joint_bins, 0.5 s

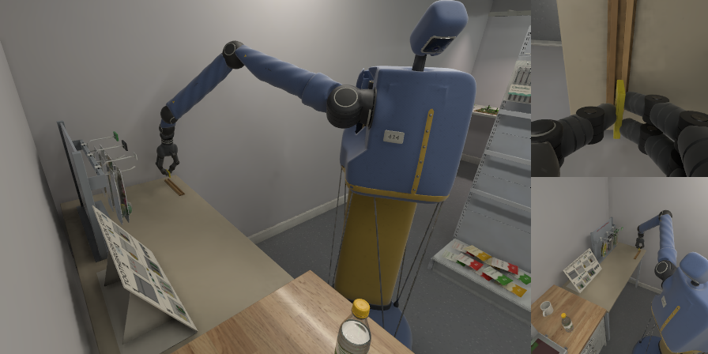R joints 44 119 -107 75 -35 20 98, -61 -1157 901, -11 -18 -98, 79 -61 3, 2, tips 0 -13 177, 15 11 178, -15 11 178. Torso joints 748. Base. Camera 1246 -245 1582, -87 -23 -43, -26 96 2

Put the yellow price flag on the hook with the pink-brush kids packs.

104 149 176 158 102 125 136 0 128 128 128 128 128 128 128 128 128 129 128 128 128
